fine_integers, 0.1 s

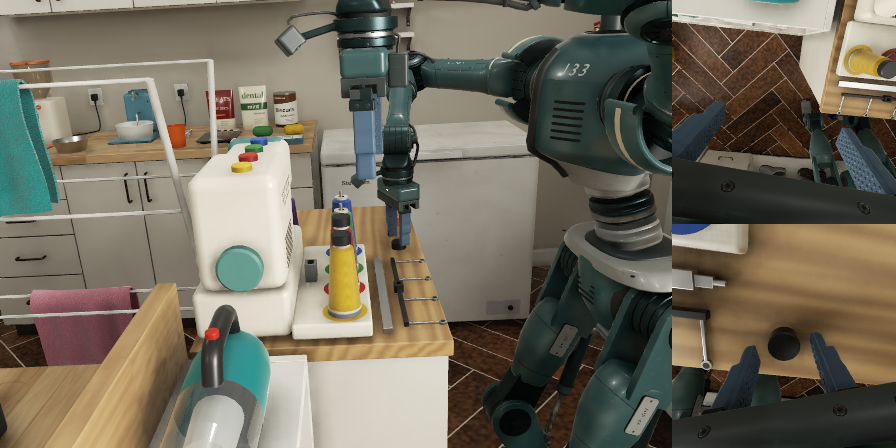R 356 -199 30, 0 0 -100, 21 -98 0, 50. L 501 306 328, 0 0 -100, -26 -97 0, 110. Base. Camera 618 960 480, -10 -94 -33, -99 13 -5
35566,-19901,2955,31200,3373,-55,5034,50134,30602,32812,-31112,4151,50,11000,0,0,0

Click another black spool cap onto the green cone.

35577,-19878,1458,31201,3366,-36,1034,50140,30597,32825,-31111,4153,48,11000,-9,-6,0
